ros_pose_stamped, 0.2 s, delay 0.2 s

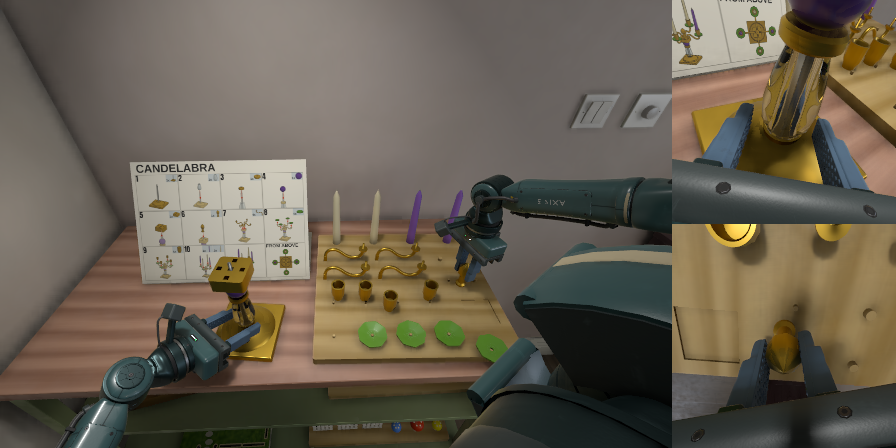R 318 -573 63, -1 0 -100, 96 -28 0, 26. L 502 -106 44, 27 -90 -33, -96 -29 0, 54. Base. Head -35 37. Camera 99 -50 566, 65 -46 -61, -58 -81 0
right_pose: {position: {x: 0.3176, y: -0.5729, z: 0.0632}, orientation: {x: -0.801, y: -0.599, z: 0.003, w: 0.000}}
right_gripper: {position: 0.0264}
left_pose: {position: {x: 0.5015, y: -0.1064, z: 0.0441}, orientation: {x: 0.654, y: -0.487, z: 0.466, w: 0.344}}
left_gripper: {position: 0.0544}
base: {forward: 0.0000, left: 0.0000, turn_left: 0.000}
head: {pan: -0.619, tilt: 0.651}

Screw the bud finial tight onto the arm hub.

right_pose: {position: {x: 0.3178, y: -0.5732, z: 0.0729}, orientation: {x: -0.801, y: -0.599, z: 0.004, w: 0.001}}
right_gripper: {position: 0.0008}
left_pose: {position: {x: 0.5012, y: -0.1062, z: 0.0384}, orientation: {x: 0.658, y: -0.488, z: 0.461, w: 0.342}}
left_gripper: {position: 0.0542}
base: {forward: -0.0001, left: -0.0003, turn_left: 0.000}
